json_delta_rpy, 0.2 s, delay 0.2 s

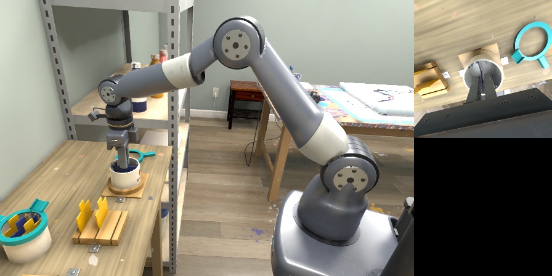R 635 56 86, 0 0 -100, 35 -94 0, 10. Camera 194 591 536, 29 -83 -47, -93 -36 6

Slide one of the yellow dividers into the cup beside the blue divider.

{"arm": {"position": {"x": -4.3, "y": 14.5, "z": 26.7}, "rotation": {"roll": 0.0, "pitch": 0.0, "yaw": -8.6}}}
